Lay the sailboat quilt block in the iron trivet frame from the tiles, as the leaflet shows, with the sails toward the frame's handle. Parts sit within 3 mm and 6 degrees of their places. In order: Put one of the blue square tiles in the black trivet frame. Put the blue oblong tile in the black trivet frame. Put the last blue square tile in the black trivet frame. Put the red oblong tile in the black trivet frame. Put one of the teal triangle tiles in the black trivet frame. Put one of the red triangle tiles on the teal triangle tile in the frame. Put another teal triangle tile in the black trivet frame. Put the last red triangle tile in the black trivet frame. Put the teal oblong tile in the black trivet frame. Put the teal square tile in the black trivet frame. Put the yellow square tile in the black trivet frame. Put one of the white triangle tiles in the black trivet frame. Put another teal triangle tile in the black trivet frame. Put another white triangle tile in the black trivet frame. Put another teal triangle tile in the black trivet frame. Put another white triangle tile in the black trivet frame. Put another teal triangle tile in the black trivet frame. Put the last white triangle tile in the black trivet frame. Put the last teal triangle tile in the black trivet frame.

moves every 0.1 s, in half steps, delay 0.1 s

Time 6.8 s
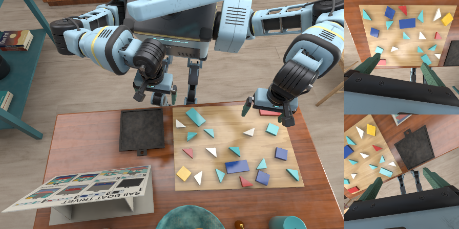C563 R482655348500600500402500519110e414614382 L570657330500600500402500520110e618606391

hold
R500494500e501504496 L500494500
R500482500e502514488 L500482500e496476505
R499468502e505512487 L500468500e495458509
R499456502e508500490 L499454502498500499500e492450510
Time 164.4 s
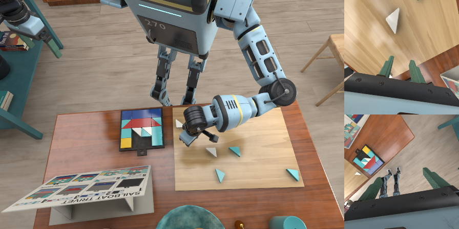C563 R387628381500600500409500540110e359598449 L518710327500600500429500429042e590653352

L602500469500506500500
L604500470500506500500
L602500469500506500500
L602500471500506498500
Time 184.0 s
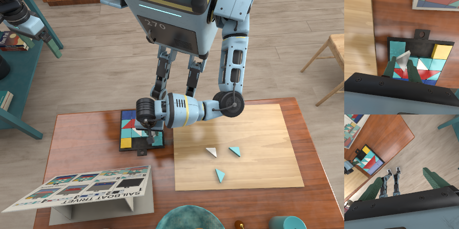C563 R387628381500600500409500540110e359598449 L472712337500600500400500505030e547667349

L487504492500462500500
L489504495498464500500
L491504495498462500500
L490506497500462500500
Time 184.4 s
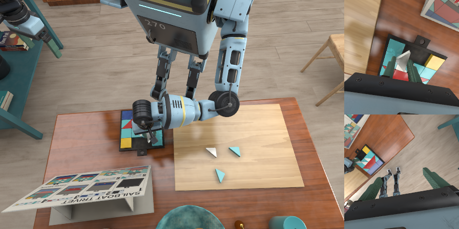C563 R386628381500600500409500540110e359598449 L469713336500600500403500476030e543669351

L491506495500464500500
L493506495500464500500e491504505
L494506497500462500500e493504505
L496506498498462500500
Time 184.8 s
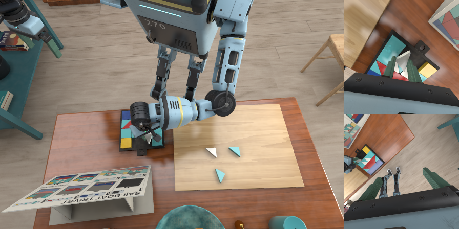C563 R386628381500600500409500540110e359598449 L467714335500600500414500449030e541671353

L496508500498464500500
L498508500500468500500
L498506500500472500500
L500510500500484500500
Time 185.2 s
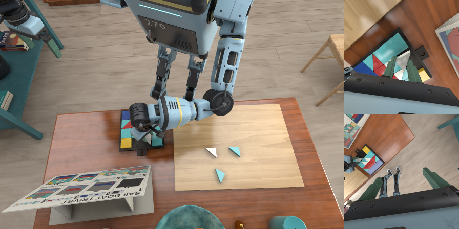C563 R386628381500600500409500540110e359598449 L466716335500600500431500428030e539673355

L500512500
L500508498
hold
hold
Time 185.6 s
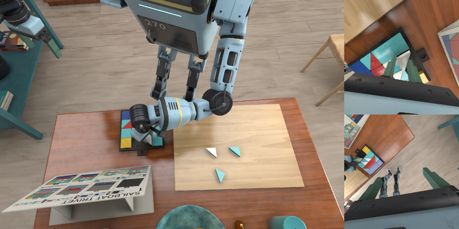C563 R386628381500600500409500540110e359598449 L466718334500600500434500425030e539674356

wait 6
L500502502500498502500
L500504502
L500508500
L500510500
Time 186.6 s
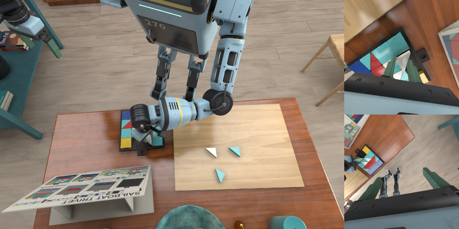C563 R386628381500600500409500540110e359598449 L466718335500600500435500424030e539674356

L500510502
L500508502
L502508500
L502508500
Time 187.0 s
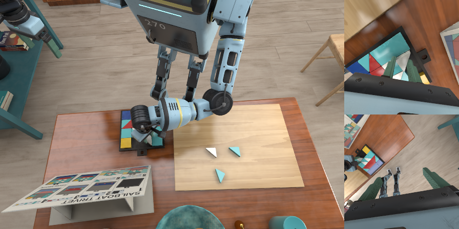C563 R386628381500600500409500540110e359598449 L466720335500600500435500424030e539675357

hold
L502502500
hold
L500500500
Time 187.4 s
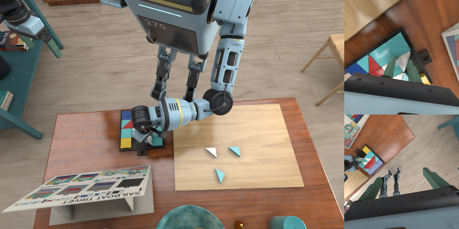C563 R386628381500600500409500540110e359598449 L467721335500600500435500424030e540675357

hold
hold
L500500500500500500512
hold
hold
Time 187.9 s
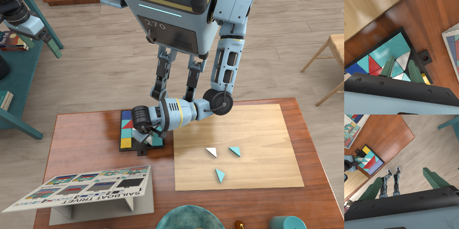C563 R386628381500600500409500540110e359598449 L467721335500600500435500424042e540675357

hold
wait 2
L502482498
L511464495
L532454484500504500500e527482479
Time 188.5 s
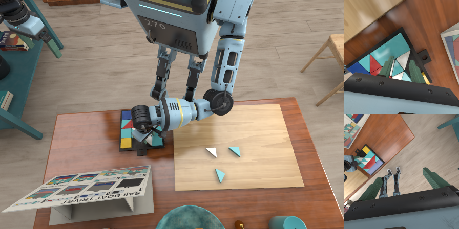C563 R386628381500600500409500540110e359598449 L467719334499600500435500424042e540675357

L554454472500508500500e550468467
L573466460500510500500e570462466
L585484457500514500500e579472479
L592496454502518498500e580482491
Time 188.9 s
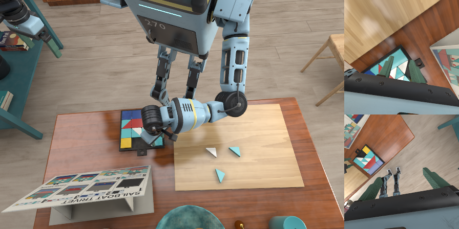C563 R387628381500600500409500540110e359598449 L480710328499600499430499429042e550669351

L592498452502520498500e577480495
L590500454500522500500
L592500452500524500500
L592500452500524500500
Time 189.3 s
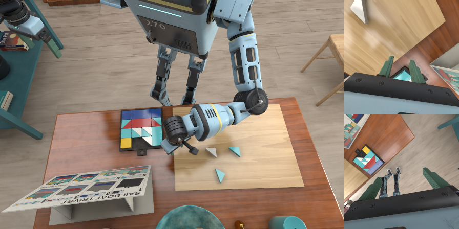C563 R386628381500600500409500540110e359598449 L501710317500600500419499441042e568665350

L592500452500524500500
L590500452500524500500
L590502454500524498500
L592502454502522498500
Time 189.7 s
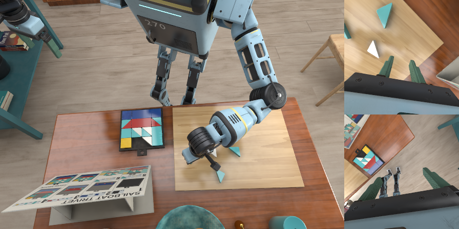C563 R387628381500600500409500540110e359598449 L521710307500600499410499457042e582660351

L588502454500520500500e543472507
L579508459500516500500
L568514466500514500500
L551522474500510500500
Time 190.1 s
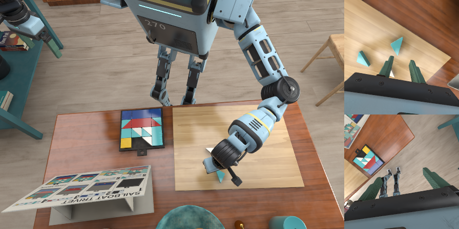C563 R387628381500600500409500540110e359598449 L540711297500600500404500471042e591654353

L534528484500506500500
L517526492
L504520496
hold
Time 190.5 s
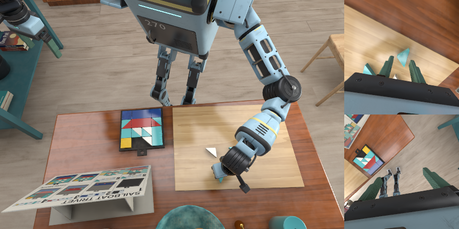C563 R387628381500600500409500540110e359598449 L546717294499600500403500475042e593655354

hold
L500500500
hold
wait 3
L500508500
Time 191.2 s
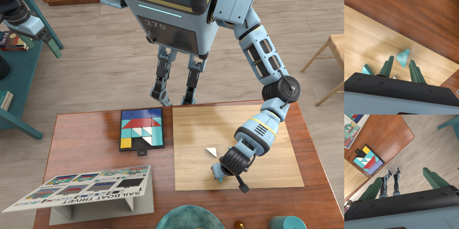C563 R386628381500600500409500540110e359598449 L546718294500600500403500474042e593655354

L500518500500500498500
L500522500
L500518500
L500514502
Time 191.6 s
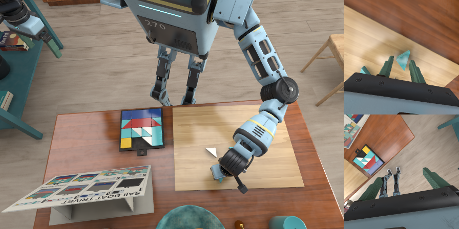C563 R386628381500600500409500540110e359598449 L546721294501600500403501474042e592656354

L500508502
hold
hold
L500500500500500500484
hold
